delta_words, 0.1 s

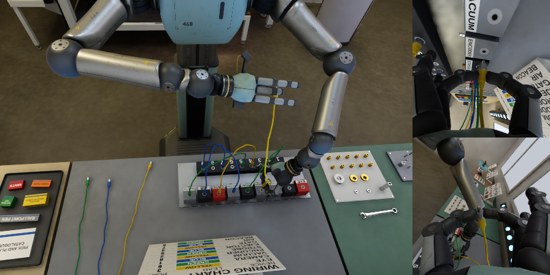R 235 512 518, 98 16 10, 18 -63 -75, 6, tips 0 -14 128, 23 78 145, 0 9 130, -23 77 145. L 282 950 417, -49 87 -8, 19 2 -98, 7, tips 0 15 128, 23 -78 145, 0 -10 131, -23 -77 145. Base. Camera 1049, 4 83 56, 100 -5 0

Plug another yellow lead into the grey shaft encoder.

R right 1 tipaway 0 close 6t500514492i500501500m500475480r500500500 L right 0 tipaway 0 close 7t500484490i500500500m500527478r500500500 B500500500
